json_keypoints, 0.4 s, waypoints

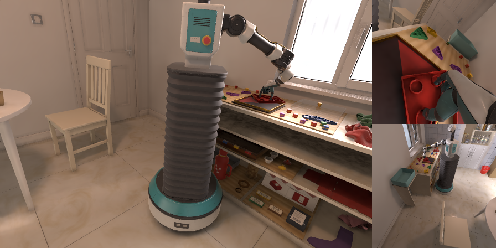R 338 -550 849, 1 2 -100, 64 77 2, 44, tips 16 8 125, 15 89 126, 6 45 62, -10 43 56, -22 42 51. Base. Camera -1173 -19 1215, 92 4 -40, 8 -99 7
{"arm": {"points": [336.7, -551.9, 969.0, 317.6, -574.1, 848.4, 358.5, -525.2, 849.7], "thumb": [15.9, 7.9, 124.7], "index": [15.3, 88.5, 126.2], "middle": [6.3, 44.8, 62.5], "ring": [-10.0, 43.1, 55.8], "little": [-22.0, 41.9, 51.1]}, "base": [0.0, 0.0, 0.000]}

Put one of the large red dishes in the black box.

{"arm": {"points": [340.1, -553.9, 960.0, 325.9, -570.2, 839.6, 356.9, -533.1, 840.6], "thumb": [14.9, 21.0, 123.7], "index": [16.0, 76.3, 126.2], "middle": [6.3, 44.8, 62.4], "ring": [-10.1, 43.4, 55.6], "little": [-21.6, 41.9, 51.2]}, "base": [0.1, 0.1, 0.000]}
